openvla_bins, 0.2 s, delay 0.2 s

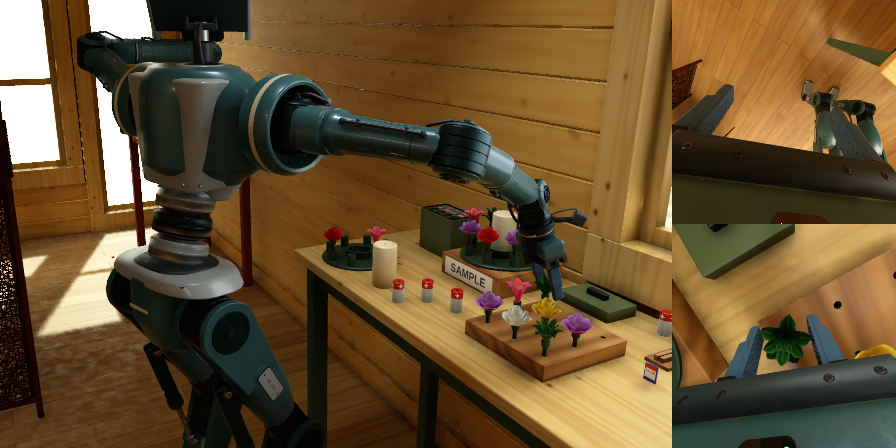R 436 130 1344, 30 89 35, 22 29 -93, 52. L -353 -272 1870, -1 95 30, 75 20 -63, 110. Base. Camera 595, 1 -95 -30

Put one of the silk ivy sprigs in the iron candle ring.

128 120 125 128 128 128 113 128 128 128 128 128 128 255 128 128 128
